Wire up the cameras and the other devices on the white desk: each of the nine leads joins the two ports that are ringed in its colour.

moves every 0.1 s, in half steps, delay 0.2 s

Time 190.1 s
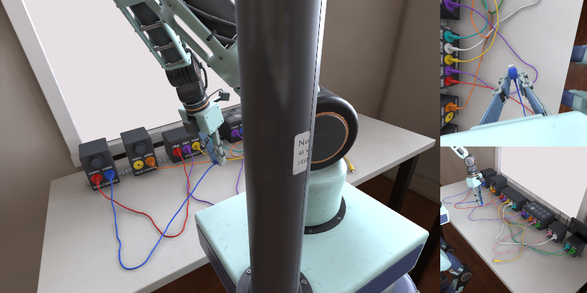C529 R491596413516597519578500437019e471465339

R569498582500450500500e561488591
R559502586501450498500e556498587
R549504588501452498500e562504585
R541506598500448500500e561514587
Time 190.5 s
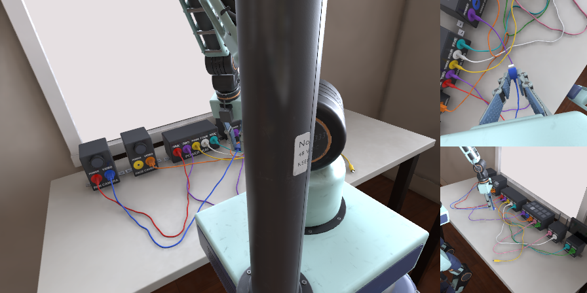C529 R507596429508597523595500468019e486459361

R535510606502444501500e556524587
R527512614502442501500
R523512614502444501500
R517524603502452501500
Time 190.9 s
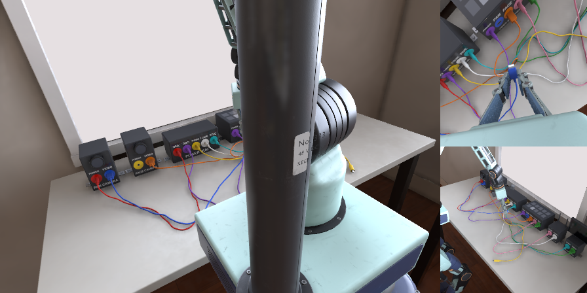C529 R516598451499597525600500507019e499463380

R507542581502464501500
R497550558502478501500
R492550534
R490534519
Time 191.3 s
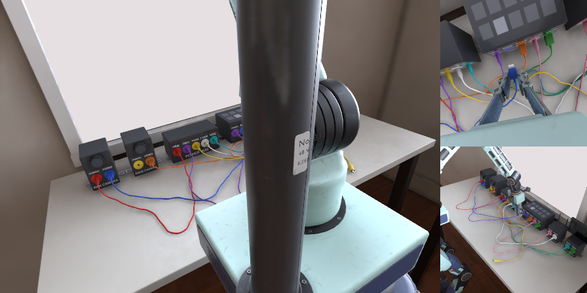C529 R520604473489597522591500542019e507474398

R490516513
R493504510
hold
R499500502
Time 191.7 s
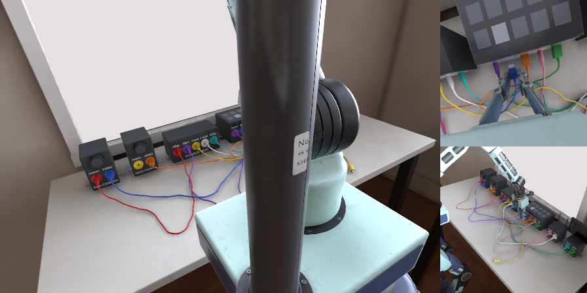C529 R518611479488597523589500545019e508481404

hold
hold
R496500505
R493500510
R493502510
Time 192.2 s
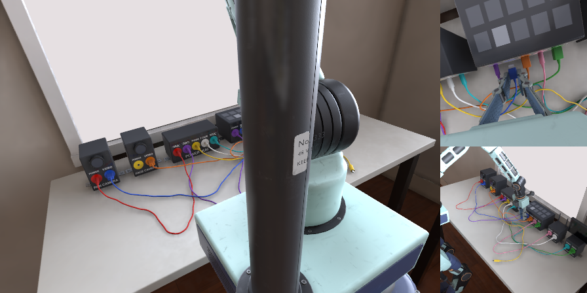C529 R518611480488597523590500544019e508481405

R496502509
R495500511502500501500
R493498512
R491498516
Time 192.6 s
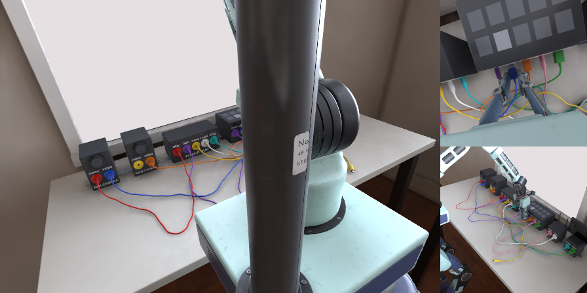C529 R517612482488597522590500544019e507483406

R490498519504500500500
R487498525
R486496529506500502500
R486496529e497506503
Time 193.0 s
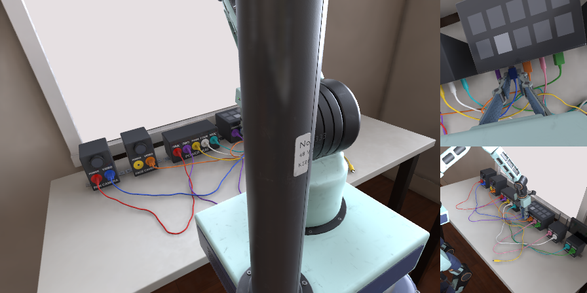C529 R516611483489597522590500544019e506484406

hold
R492498514506500501500
R497500507503500499500
R499500502
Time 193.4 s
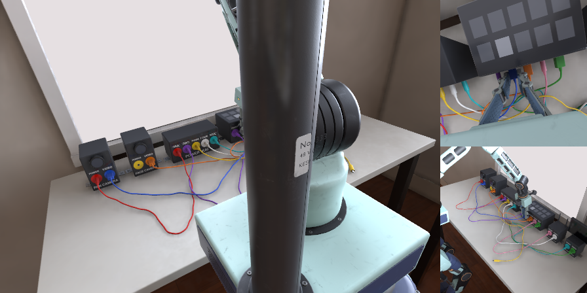C529 R516611484488597522589501545019e505485407

R501500498
hold
hold
hold
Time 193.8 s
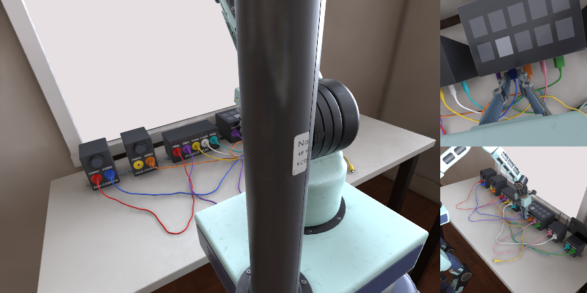C529 R516611484489597523589500545019e505484406

hold
R501500498
R502500496
hold
hold
R500500500500500500500
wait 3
R500500500500500500510
R500500500500500500508
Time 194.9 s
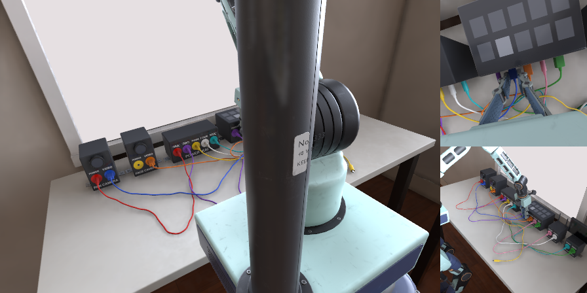C529 R516611484489597523590500545019e505484406

hold
hold
R502494496
R507484488
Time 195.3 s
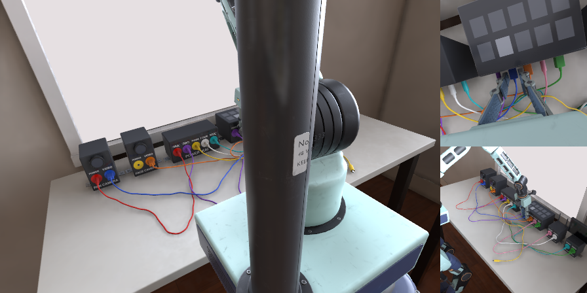C529 R516611484489597523590500545027e505484406

R517472477500496500500
R532458461500486500500
R546458448497470501500
R559478445497450501500
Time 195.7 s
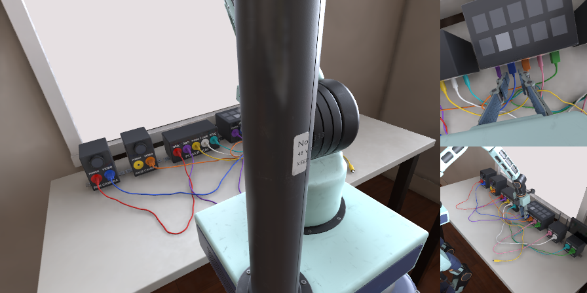C529 R518607480488597523588499547027e507480403

R567498446498438499500
R571504446498432499500e570492499
R570500447500432500500e563498501
R570500447499432502500
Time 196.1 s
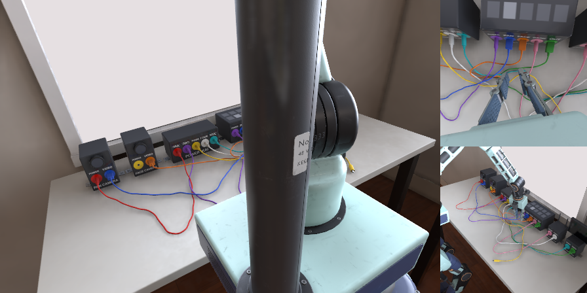C529 R532603468481597516564500577027e521473399

R571502446498432499500
R570502447498432499500
R570500447498432499500
R574500445498432499500
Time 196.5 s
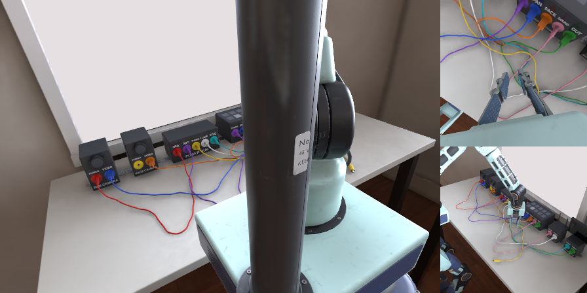C529 R547603456475597505517500599027e534472398

R571500446500432500500
R571500446500432500500
R571502446498432499500
R573504446498430499500e556504481
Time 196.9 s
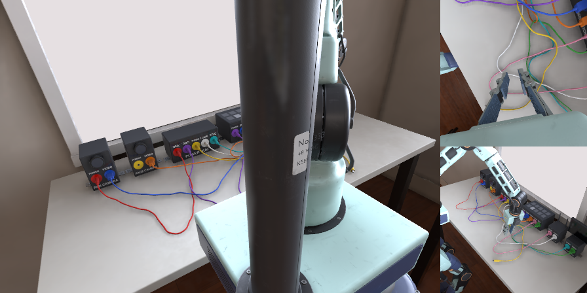C529 R563603444476597492465499594027e545474397

R571508446498432499500e575502467
R570510447500436500500e595506451
R562514452500440500500e611514439
R563516455500444500500e617526430
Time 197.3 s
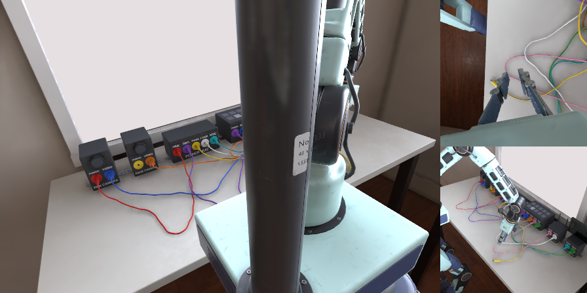C529 R578604432483597480423500564027e557474393

R558518462500450500500e609536429
R546520469500458500500e591542439
R533520479501470498500e567540455
R517520490501484498500e541530474
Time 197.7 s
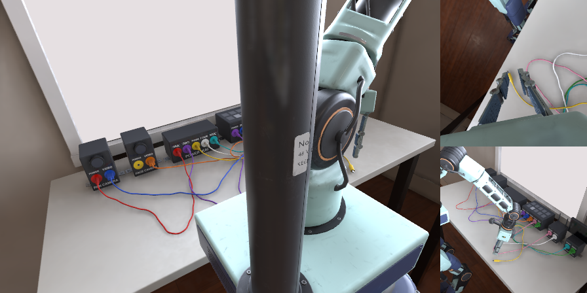C529 R591608422492597475404500528027e581480378

R506516496e524522491
R500510500e513514495
Re511510496
hold
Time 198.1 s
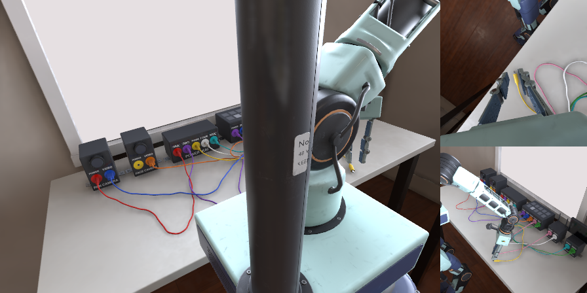C529 R594612420496597475401500517027e592486371

hold
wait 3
R499500502
hold
hold
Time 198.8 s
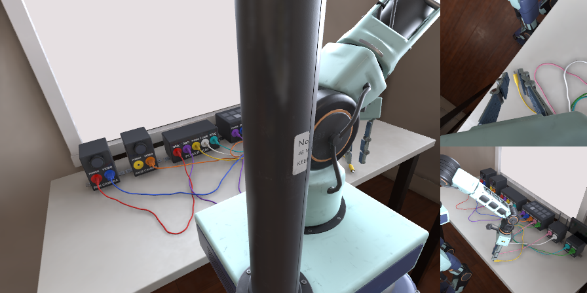C529 R594612420496597475402500517027e593488370

R499502502
R502508512499502502500
R504516521
R504532521499502502500
R502542516500504500500
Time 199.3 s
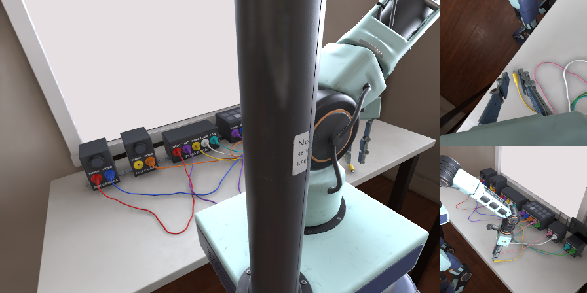C529 R594612421495597475402500518027e593489372

R501536509
R500522504
R500512500
R500506500
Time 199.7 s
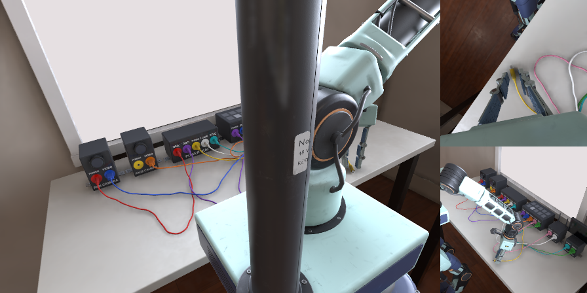C529 R595620425494596474402499520027e595495376

R500506500502500501490
R500506500500500500490
R500506500500500500490
R498504499500498500482
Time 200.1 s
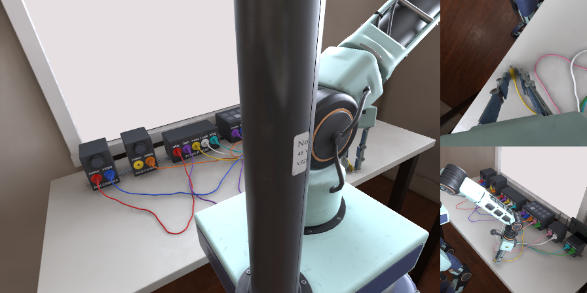C529 R595621425494597475402499520026e595496376

R500504500
hold
hold
hold
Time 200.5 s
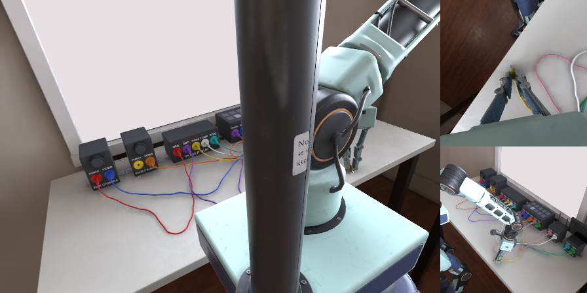C529 R595621425494597475402499520011e595496377

hold
hold
R500488500
R498468499500502500500
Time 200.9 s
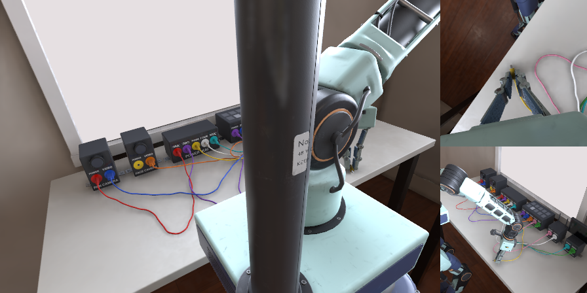C529 R595621425494597475402499520010e595496377

R480440496500508500500
R457422488499516502500
R427426482499528502500
R401442477499540502500
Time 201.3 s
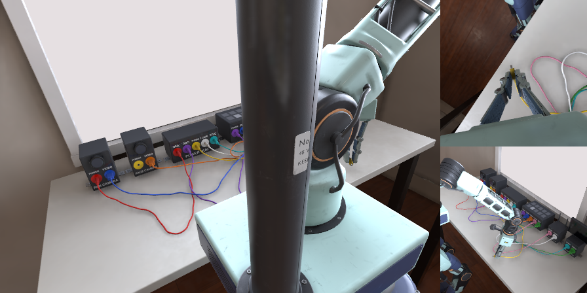C529 R592612424493597475403499524010e593491374

R385462473500546500500e459444478
R377480471499548502500
R375492471499548502500
R375498473499548502500
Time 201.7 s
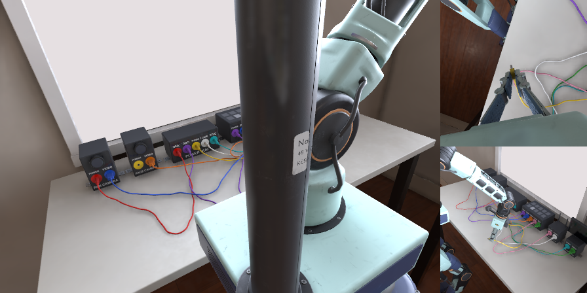C529 R569601419487597479415500552010e584476369

R373498472501548503500
R377496472501548503500
R383490474499546502500
R387486475499544502500
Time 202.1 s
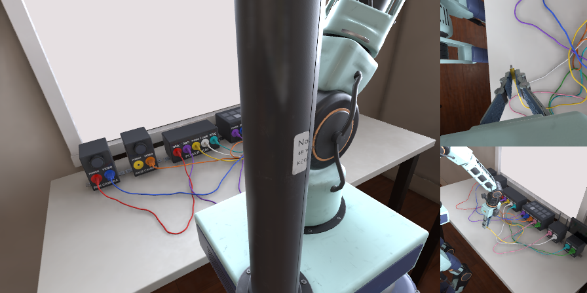C529 R542600413480597485439499579010e573466368

R389486479501542503500
R392490482501542503500
R391494486498540504500
R389498490498540504500
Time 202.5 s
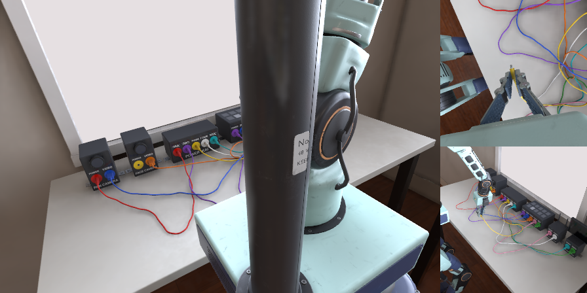C529 R518597408476597493469499595010e558458367

R389500490499542502500
R389500490501540503500
R391500490501540503500
R395500490501538503500e424496505
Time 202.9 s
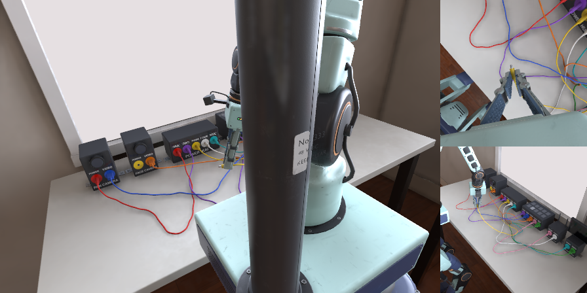C529 R494597405475597500500500600010e543454369

R397500491499536502500e425500503
R404498491499536502500e426502499
R408500496499536502500e425504496
R410502503500536500500e423508497
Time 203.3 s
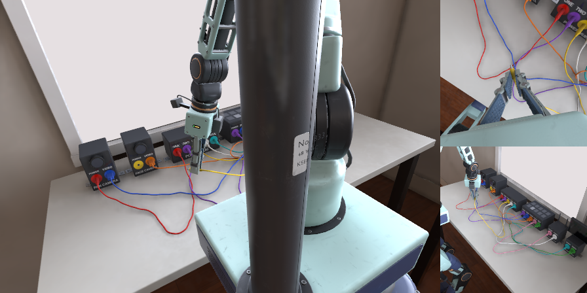C529 R471597403476597507528500596010e525453370

R408502513500538500500e424512500
R400506529499546502500e414520502
R397508547501554503500e404530500
R397510567502558501500e399540502
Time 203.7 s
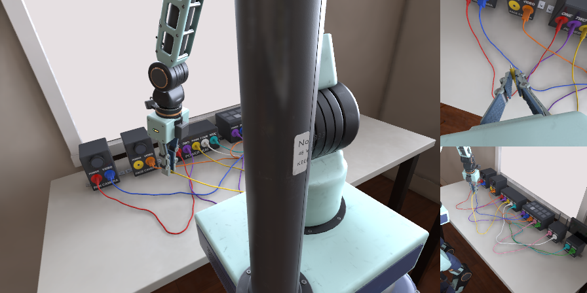C529 R451597405479597513554500584010e508455370

R406514577502556501500
R421528573502546501500
R438542563501534503500
R461550546501520503500
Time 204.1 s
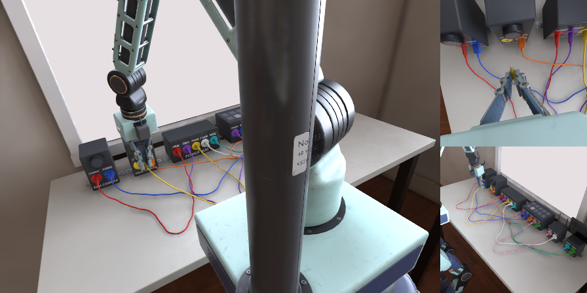C529 R430600420487597521583500556010e487464372

R483550530
R491534520
R493514517
R496502509
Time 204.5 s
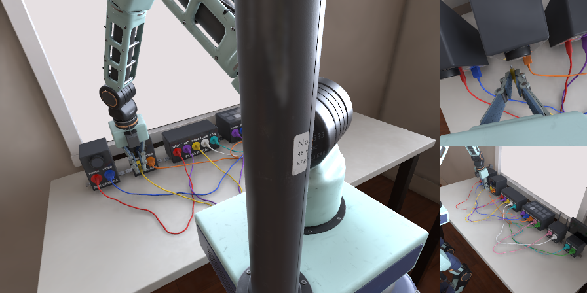C529 R423611429489597522589500545010e475475378

R498500504
hold
hold
hold
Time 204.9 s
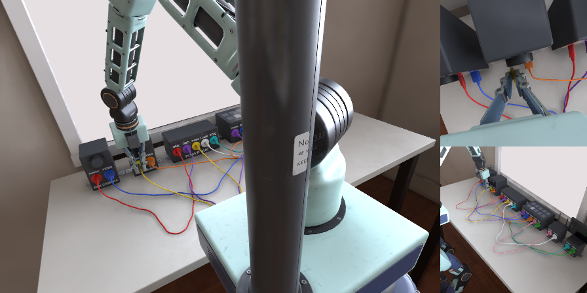C529 R421612431488597523589500545010e474477379

R499500502
R498500506
R497500507
R497500507
R496500509
R493500512
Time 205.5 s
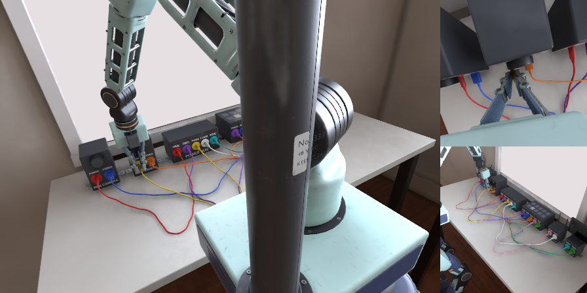C529 R421612432488597523589500545010e474477380

R492498514502500501500
R490498518504500502500
R488496523
R487496525
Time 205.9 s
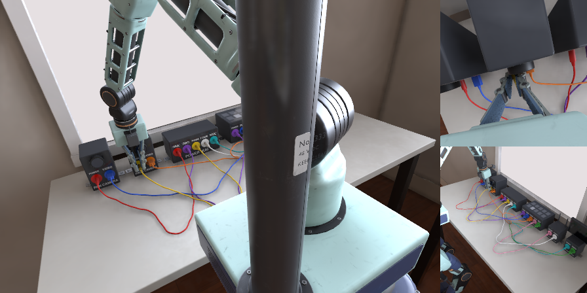C529 R420611433489597522589500545010e474479381

R489496521505500504500
hold
R493498512503500503500
R496498505500500500500
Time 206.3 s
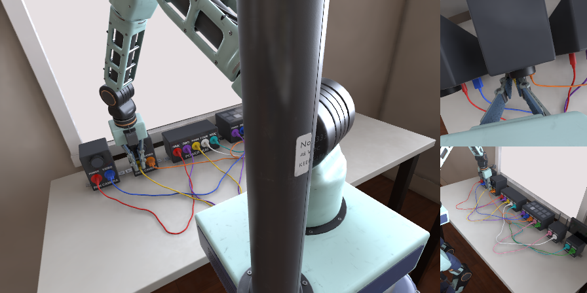C529 R420612435489597522589500545010e474480382

R499500502
R501500498
R501500498
hold
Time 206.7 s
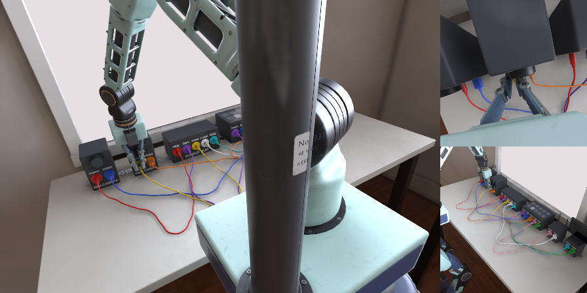C529 R420612435489597522589500545010e474479382

hold
hold
R501500498500500500510
R501500498500500500508
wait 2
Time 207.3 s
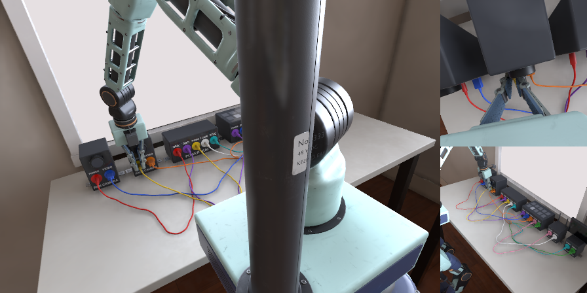C529 R420612435489597523589500545011e474479382

R500498500
R503488493
R511474485500500500540
R525452476500500500540
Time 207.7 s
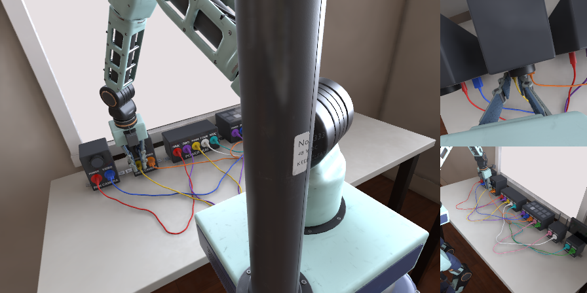C529 R420611434489597523589500545019e474479381

R541436474502500501540
R566430487502500501540
R589430501504500502540
R599432512504500502528
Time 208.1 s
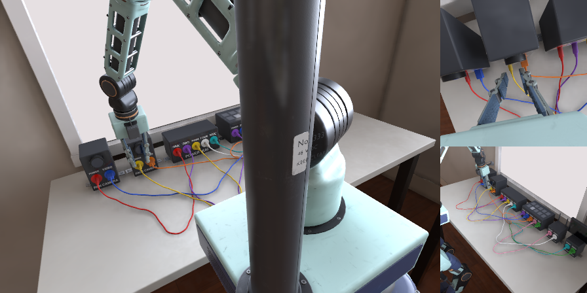C529 R425602430488597523589500545039e480470376

R596434510504500502500
R587440509504500502500
R579448510
R562458507503500499500
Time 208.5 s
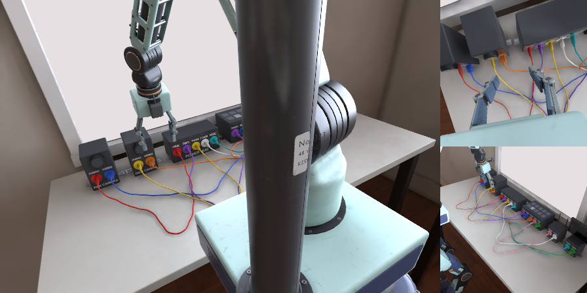C529 R445586431486595527589500545080e498457368

R547468507
R531478504500500500500
R516488503500500500500
R508494501
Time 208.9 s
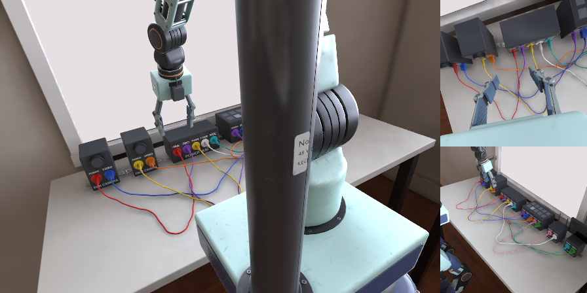C529 R460577432485595529589500545080e510451361

hold
hold
hold
hold
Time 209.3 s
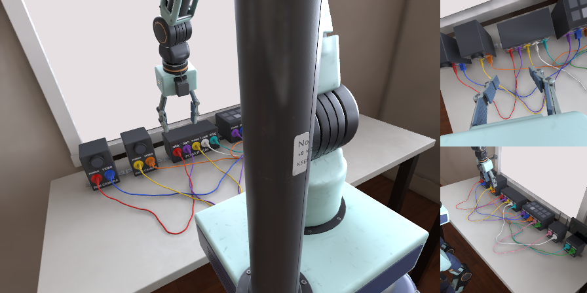C529 R462575432485595529589500545080e512451359

hold
R502500501
hold
R500500500
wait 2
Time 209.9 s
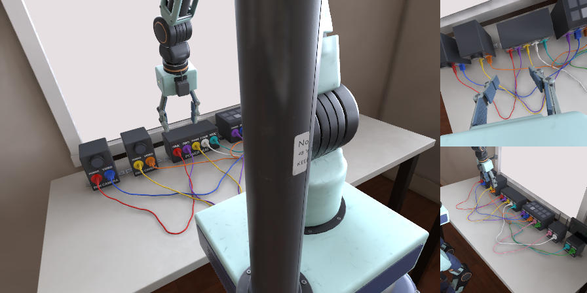C529 R462575433485595529589500545080e512451359

hold
hold
hold
hold
